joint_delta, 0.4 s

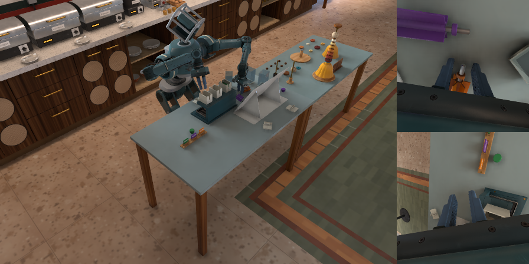R joints 128 53 -96 114 -89 100 130, 450 -253 309, 46 -19 -87, -86 -34 -38, 22. L joints 91 56 -103 116 85 -78 -47, 399 226 21, 0 -1 -100, -95 31 0, 32. Torso joints 295. Base. Camera 1575 -1440 1362, -53 53 -66, 72 69 -2

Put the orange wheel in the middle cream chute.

L500500500500500500500468 B500500500
